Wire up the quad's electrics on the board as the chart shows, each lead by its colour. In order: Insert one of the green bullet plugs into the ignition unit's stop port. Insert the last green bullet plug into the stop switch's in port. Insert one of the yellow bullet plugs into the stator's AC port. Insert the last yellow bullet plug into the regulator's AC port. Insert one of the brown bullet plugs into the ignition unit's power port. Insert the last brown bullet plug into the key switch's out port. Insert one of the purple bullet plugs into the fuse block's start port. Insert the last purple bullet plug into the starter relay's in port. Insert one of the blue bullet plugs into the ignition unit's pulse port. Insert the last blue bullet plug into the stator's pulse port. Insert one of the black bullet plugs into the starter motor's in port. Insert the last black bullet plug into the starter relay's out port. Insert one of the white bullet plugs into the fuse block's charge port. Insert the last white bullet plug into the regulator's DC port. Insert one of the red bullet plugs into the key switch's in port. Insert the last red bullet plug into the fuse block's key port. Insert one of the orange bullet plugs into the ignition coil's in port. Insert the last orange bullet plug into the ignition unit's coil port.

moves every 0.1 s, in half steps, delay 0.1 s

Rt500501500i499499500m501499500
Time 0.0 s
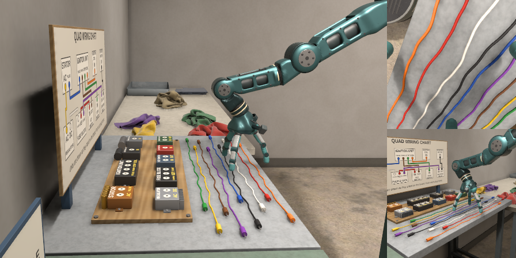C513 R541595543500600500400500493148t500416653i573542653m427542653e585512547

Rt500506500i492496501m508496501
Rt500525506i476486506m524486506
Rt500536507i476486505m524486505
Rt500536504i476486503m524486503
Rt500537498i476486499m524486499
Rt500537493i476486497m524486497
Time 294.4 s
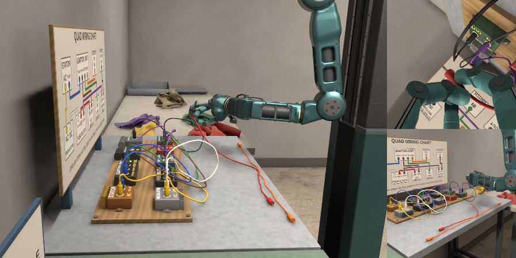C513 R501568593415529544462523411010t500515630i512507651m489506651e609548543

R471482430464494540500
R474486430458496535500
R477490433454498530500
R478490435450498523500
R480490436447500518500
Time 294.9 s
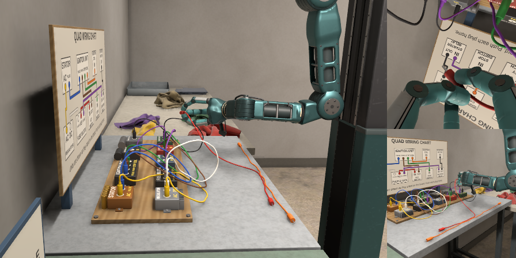C513 R494564575407513535463478410010t500515630i512507651m489506651e607549548

R481490440447500512500
R483492442446502508500
R484492443446502505500
R485490445446502502500
R485490447445502501500
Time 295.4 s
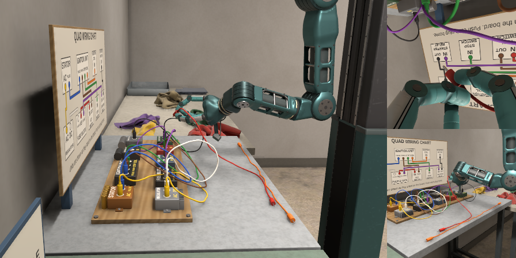C513 R490562559406520529466435432010t500515630i511507651m490506651e601550549

R485490447445502498500
R487492449445504498500
R489492449446504496500
R489498449446504494500
R488506450448504489500
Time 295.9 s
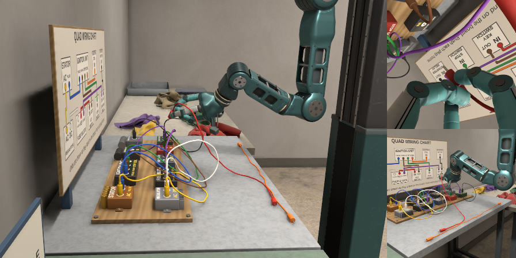C513 R487560545408533519463412472010t500515630i511506651m490506651e593550546

R486534460454506478500
R486564469462506467500
R486582483477504461500
R487584493488502462500
R490572498495500469500
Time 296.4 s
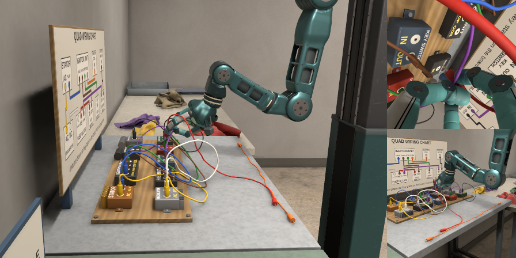C513 R484574537420559510441419503010t500515630i511506651m490506651e581550544

R493554501498500477500
R499530501499500487500
hold
hold
hold
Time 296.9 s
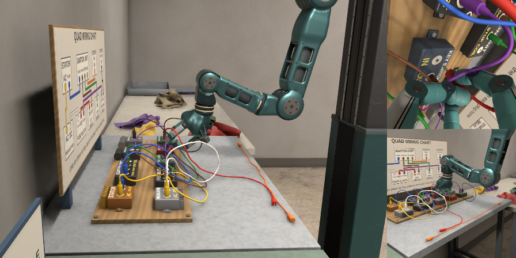C513 R483584537429570509430428505010t500515630i511506651m490506651e574549543

hold
hold
hold
hold
R500506500
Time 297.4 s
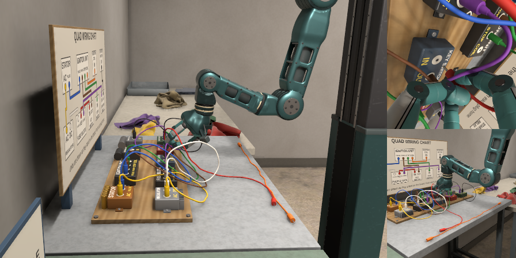C513 R483584537429570509430428505010t500514630i511506651m490506651e574549543

R500514500503500500500
R500516500
R500514500
R499510501
R499510501
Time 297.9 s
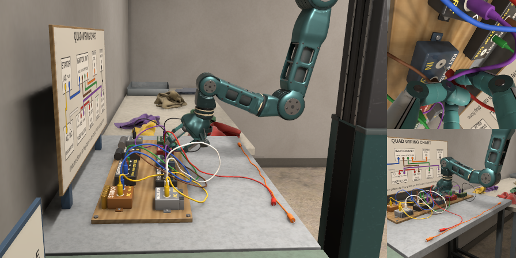C513 R483586537429570510430428504010t500515630i511506651m490506651e575549543

R500510500
R500512500
R500512500
R500514500
hold
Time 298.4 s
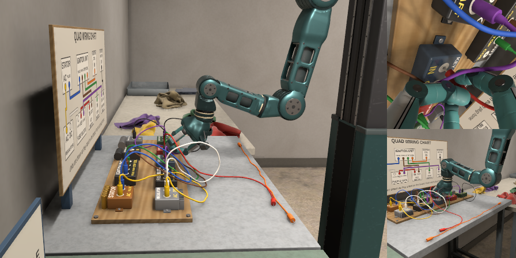C513 R483588537428569510431428504010t500515630i511506651m490506651e575549543

R499510501
hold
hold
hold
Rt500500499i502501499m498501499
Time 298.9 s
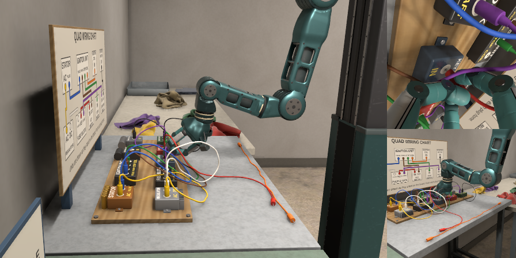C513 R483589537428569510431428504009t500514630i511506651m490506651e576549543

Ri510506499m490506499
Ri510506498
Ri510506499m489506499
Ri501500502m497502502
Ri496498503m501500503
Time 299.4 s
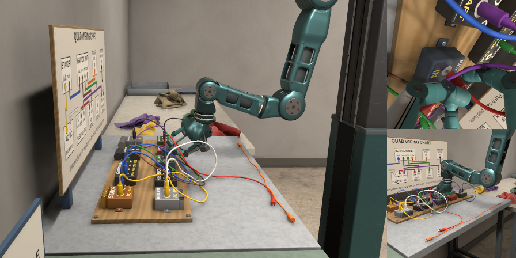C513 R483590537429570510430428504023t500514629i521512649m482510648e576549543

Rt500500501i494497503m502499504
hold
Rt500500501
Rt500500501m500500501
Rt500500502
hold
R500500500t500499502
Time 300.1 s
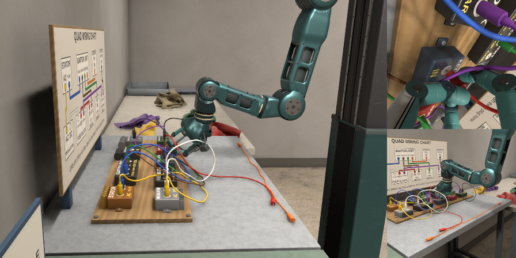C513 R483590537429570510430428504017t500514632i516509652m485509652e575549543

R500492500t500499502
R497482500497500500500t500500501
R494478500496500501500t500501497
R493480501496500504500
R493488501497500503500
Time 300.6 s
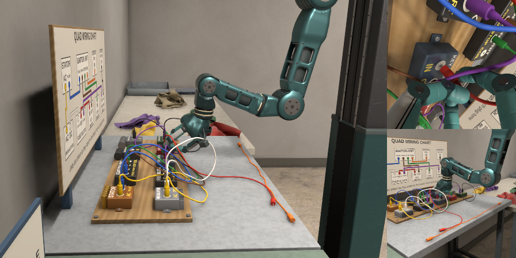C513 R482586537428569508431428505016t500514632i516509652m486508652e575549543

R496494501497500503500t500500499
hold
hold
hold
Ri498499500m501499500
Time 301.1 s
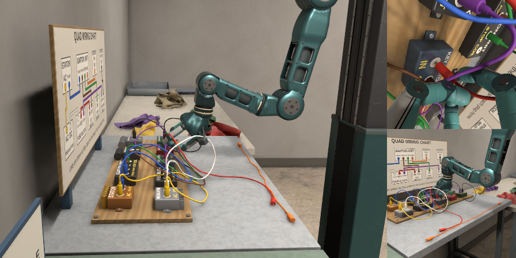C513 R481585537427568507432427506016t500515630i516509652m486508652e575549543

Rt500500501i483490492m516491492
Ri483490492m516491492
Rt500500501i487492493
Ri482490489m518490488
Rt500499502i482490488
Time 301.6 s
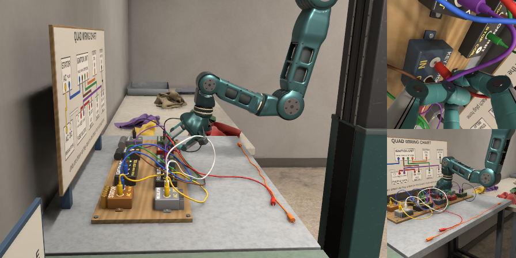C513 R481585537427568507432427506006t500515631i509505650m492505650e575549543

hold
Rt500499503
Rt500499501
Rt500500499
hold
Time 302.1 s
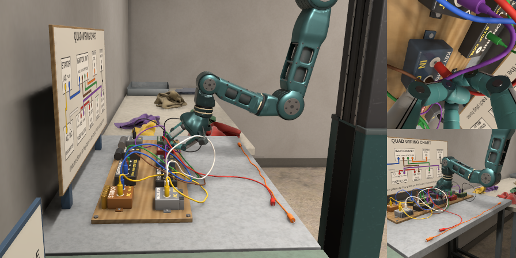C513 R481585537427568507432427506005t500515632i509505650m493504650e575549543

hold
hold
hold
R497504500
R494510500
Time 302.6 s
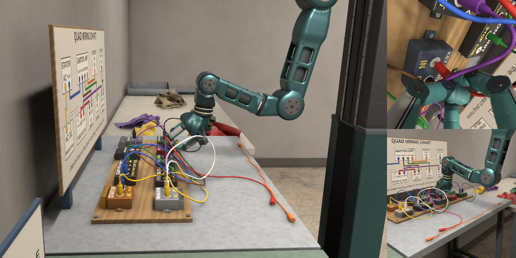C513 R481585537427568507432427506005t500514632i509505650m493504650e575549543

R494516500
R497522500
R500528500
R503534500
R503538500
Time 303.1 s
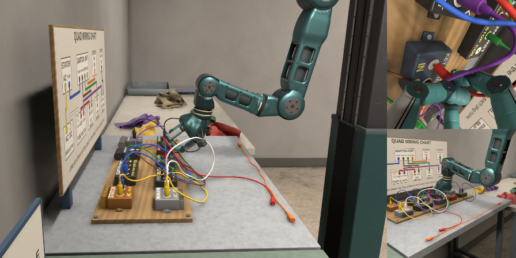C513 R480586537426566507434425506006t500515631i509505650m493504649e574549543

R501540501
R500534500t500499503
R500530500
R500512500t500499502
R500496500t500499499
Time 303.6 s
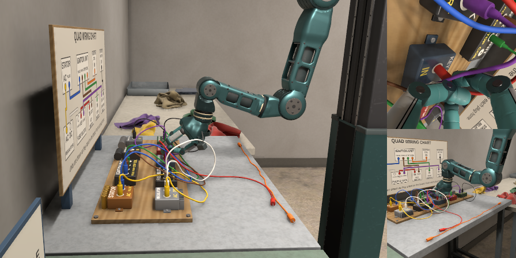C513 R480588537425566507434425506006t500516632i508505649m492504649e575549543

R500494500
hold
hold
hold
hold
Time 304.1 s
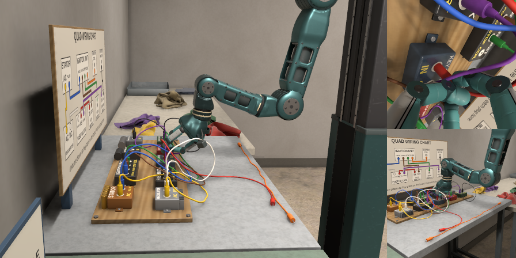C513 R481587537427568507432427506005t500515631i508505650m493504650e574549543

Ri510506499m490506499
hold
Ri510506499m490506499
Rt500500501i505503501m492504502
Ri499499503m498501504
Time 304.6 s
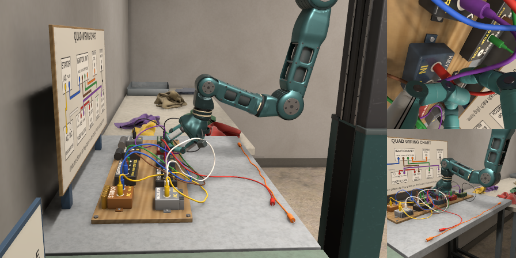C513 R481587536427568507432427506017t500514631i517510649m486508647e574549543

Rt500500501i497498503m501500504
Rt500500501i496498502m501499503
Rt500499502m500500502
Ri498499501
Rt500499501
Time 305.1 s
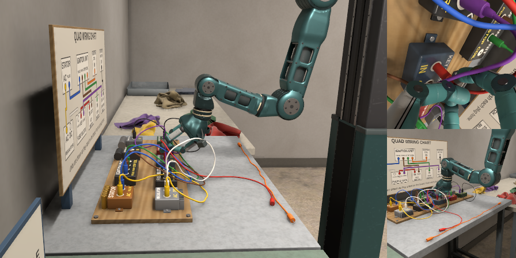C513 R480587536427568507432427506014t500515632i514508652m488507651e574549543

Rt500500498
hold
Rt500500498
hold
R504496501m498501501
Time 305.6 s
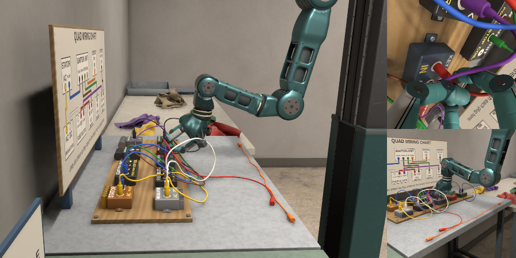C513 R481587537427568507432427506013t500514630i514508653m488507651e574549543

R521480499499500504500
R544460496500500508500
R568438493500500514500
R588430487497502517500t500500501
R601442478487508513500
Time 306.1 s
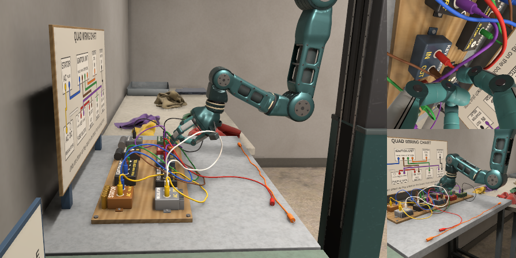C513 R491577536423563507437422506014t500514630i514508653m486508652e583550544

R601466469476516501500
R583500462466522485500t500500502
R561528460461522474500
R549540458459522467500
R546538458458524465500t500499502
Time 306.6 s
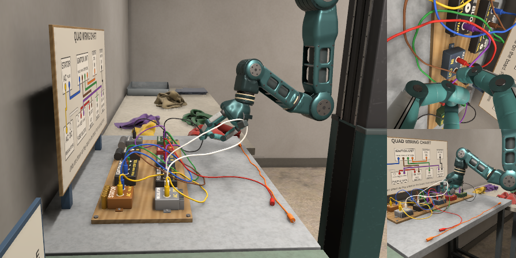C513 R513575527429571503435433536014t500514633i514508653m486508652e599550548

R547532457460524464500t500500501
R549528458462522464500t500501498
R546522461462520464500t500501497
R543518461462520461500
R543514461464520460500t500500499
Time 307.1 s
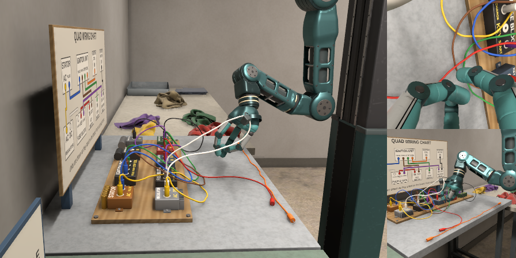C513 R526583516454588487430474567014t500515631i514508653m486508652e600550548

R542510462464520460500t500500499
R543506464464520460500
R544504465465520458500
R543500467465520458500
R542498468465520458500t500500501
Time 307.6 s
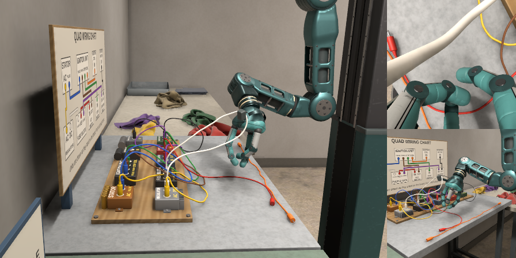C513 R538585505484592464443521580014t500515630i514508653m486508652e601550547

R542496468467518457500
R540496470467518457500
R537498472470518460500t500499502
R534504475471516464500
R530520479476512470500t500499502
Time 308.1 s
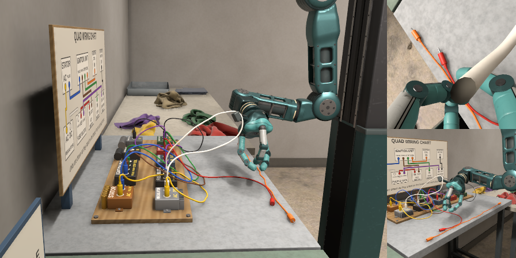C513 R549584497509579439473560575014t500514632i514508653m486508652e605549546

R521530485483510477500
R511522492492506489500
Rt500501498
Rt500501497
Rt500501497
R510500496
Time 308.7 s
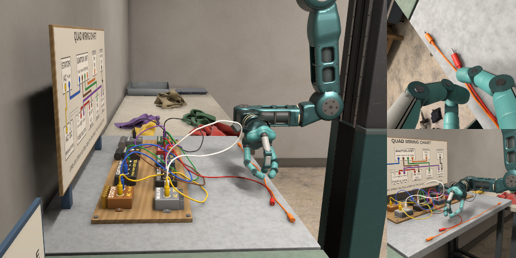C513 R553588494515571431486571569014t500515632i514508653m486508652e607549546

R537504481500502500500
R557508470
R547508474500502500500
R520504489
Rt500500501
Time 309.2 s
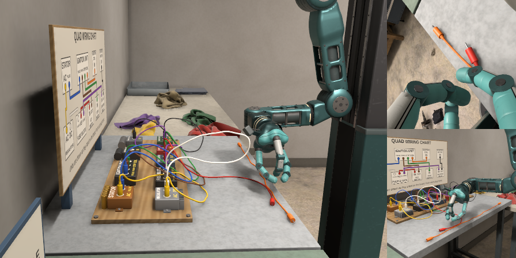C513 R561589489514571431486570570014t500515630i514508653m486508652e615547548

hold
hold
Rt500499502
hold
Rt500499502
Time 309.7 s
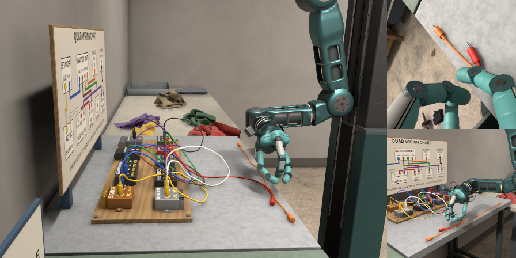C513 R561589489514571431487571570014t500515632i514508653m486508652e615547549

hold
hold
Rt500501498
Rt500501497
hold
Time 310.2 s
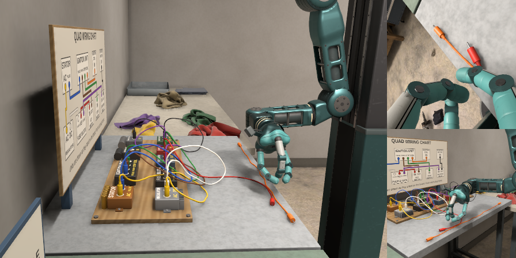C513 R561589489514571431487571570014t500514634i514508653m486508652e615547549

R493506493500502500500
R480514483500504500500t500500499
R472524477499506501500
R472532477499508501500
R479532481
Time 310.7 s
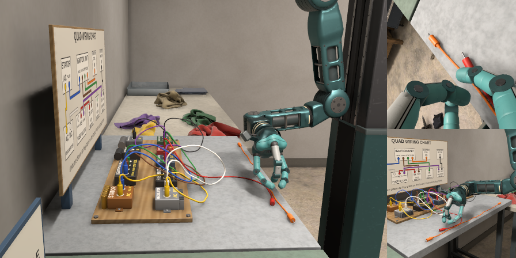C513 R557593485511570430488571569014t500515630i514508653m486508652e612548550

R490528487t500500501
R497522494
R500518497
R496510499t500499502
R489504500
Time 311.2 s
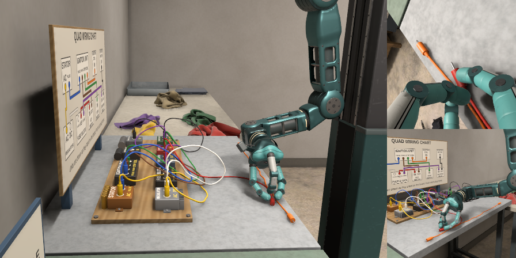C513 R555599483510570430490571570014t500515631i514508653m486508652e608548550

R482500501t500499502
R479500501m500500501
R482500501
R487502501t500501498
R492502500t500501497m500500501
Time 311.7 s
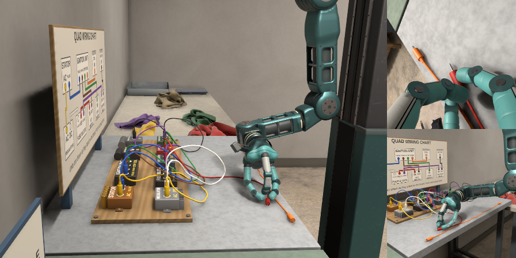C513 R551599483510570430490571570013t500514633i514508653m486508653e605549549

Rm499501501
hold
Rt500500499m498501500
hold
R501504499500510500500m497501500
R506508500500522500500t500500501
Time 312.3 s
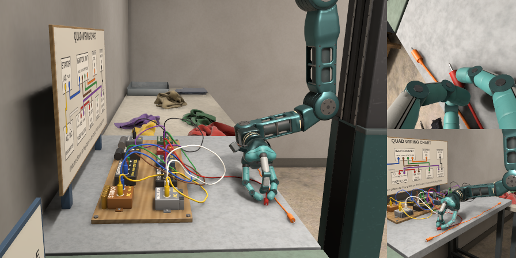C513 R550599483510570430489571570014t500515630i514508653m486508653e604549548

R507510502500522500500
R504510501500512500500
R501508499500504500500t500500501m500500501
Rm502499500
Rt500499502m502499501
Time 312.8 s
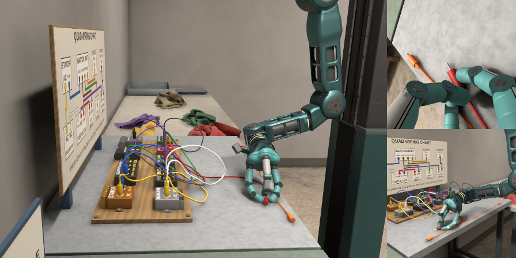C513 R551601483502570429498571570015t500515631i514508653m485509652e609548550

Rt500499502i501500500m502499501
Rt500499502m502499501
Ri498499499m505497500
Rt500501498i481489488m519489488
Rt500501497
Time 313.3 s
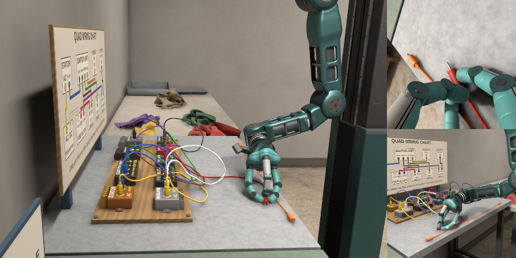C513 R551601483501570429498571570013t500514634i514508652m487507653e610548550

Rt500501497m517491488
Ri483490489m516492489
Rm516492490
Rm516492490
Rm516492490
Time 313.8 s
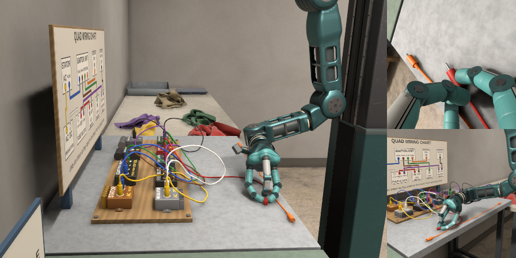C513 R551601483501570429498571570011t500515630i512507651m489506652e610548550

Rm516492490
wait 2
R498476507499494499500
R496450515499486499500
R484436518501482513500
R473440518504482530500
R466458511504486544500
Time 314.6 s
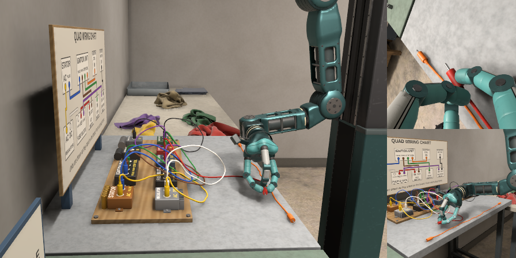C513 R550593485505571429491571570011t500515630i512507651m489506652e609548549

R460476502503490552500
R459486498505492557500
R458486499506494558500
R458482502508492557500
R457476505509492555500
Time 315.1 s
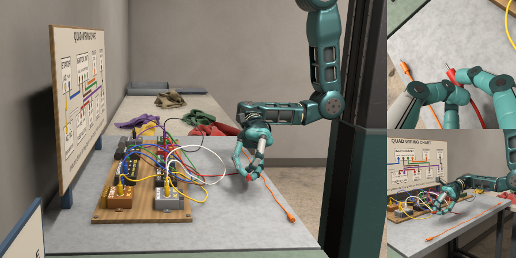C513 R539586487478570432455555571011t500515630i512507651m489506652e608548548

R453470509513492554500
R452468513516492554500
R449466516519492554500
R446466519523492553500
R442464520526492550500
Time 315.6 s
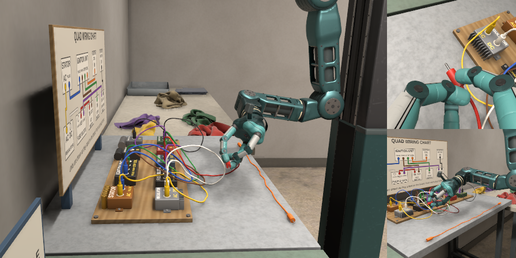C513 R526578490451560437431517570011t500515630i512507651m489506652e607549548

R442464520529492550500
R443464519532492547500
R443464516535494544500
R445466518539494540500
R449470516543496539500
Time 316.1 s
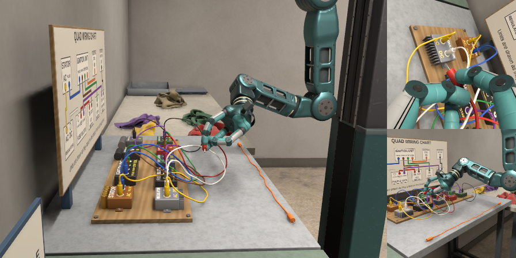C513 R510569495431550448429467563011t500515630i512507651m489506652e601550548

R452478516546496536500
R456482515546496533500
R459488515549496528500
R463492516552498525500
R464494518555498522500
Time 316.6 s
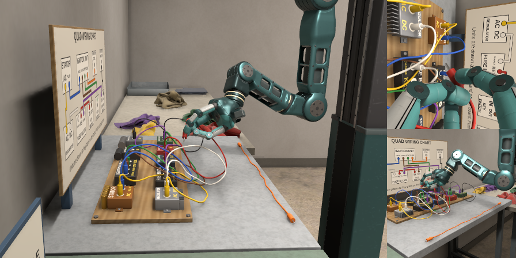C513 R498563499418544463444426537011t500515630i512507651m489506652e593550546

R467494518555498519500
R471498517555500516500
R474506517555500511500
R474526514554502498500
R474550511550504485500
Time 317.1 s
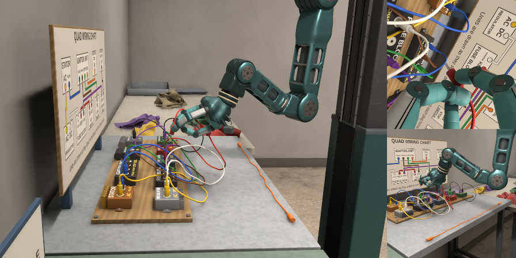C513 R489562504411543483457410495011t500515630i512507651m489506652e585550542

R477572505536506474500
R484582501520506466500
R489574500510506468500
R493556498503506475500
R499530499500504486500
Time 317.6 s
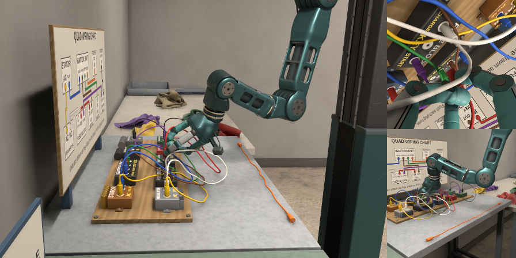C513 R484580506423563501439426473011t500515630i512507651m489506652e573548534

R500512500
hold
hold
R496502501501500499500
hold
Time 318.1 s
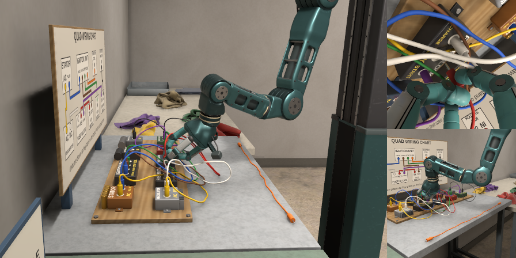C513 R485584506427568502434430474011t500515630i512507651m489506652e570547533

hold
hold
hold
R496510501499500501500
R494518500
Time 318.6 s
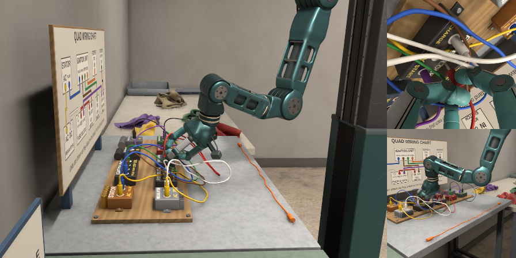C513 R484584506427568502434430473011t500515630i512507651m489506652e570547533

R496520501
R499516501500500500500
R500514503
R500510503
R501506501
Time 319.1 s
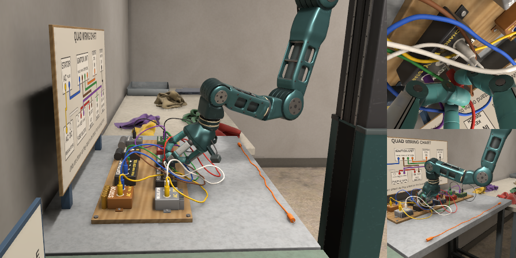C513 R484587507426568501434429474011t500515630i511507651m489507652e571547534

R501504501
hold
R501504499
hold
hold
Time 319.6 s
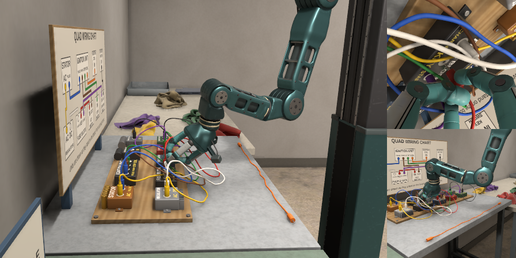C513 R485587507427568501434429474011t500515630i511507651m489507652e572547535

hold
R500506497
R500508497
R500512497
R500514497
R501518499
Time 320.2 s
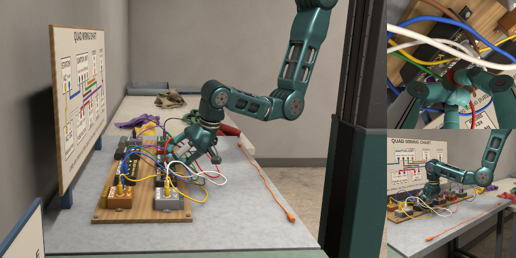C513 R485588507426567501435429474011t500515630i511506650m488507652e572547535

R499518499
hold
R500514500
hold
hold
